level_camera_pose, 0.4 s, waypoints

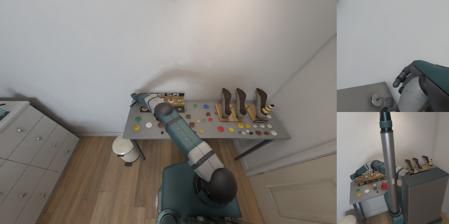R -303 759 706, -15 97 21, -55 -26 80, 15, tips 17 26 106, 17 68 108, 7 44 74. Base. Camera 802, 0 79 61, 100 0 0
R424690427485597521445474580015t500500500i500500500m500500500 B500500500

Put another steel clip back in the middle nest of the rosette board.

R424691427485597521445474579009t500504500i500495500m500500499
